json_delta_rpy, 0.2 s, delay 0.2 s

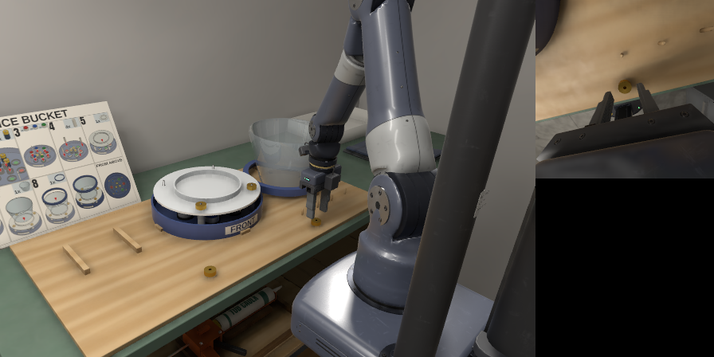R 368 -159 56, 0 0 -100, 2 -100 0, 44. Base. Camera -206 607 583, 64 -64 -42, -69 -72 4

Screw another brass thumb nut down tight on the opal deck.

{"arm": {"position": {"x": -0.3, "y": 0.2, "z": -12.2}, "rotation": {"roll": 0.0, "pitch": 0.0, "yaw": -0.5}}}
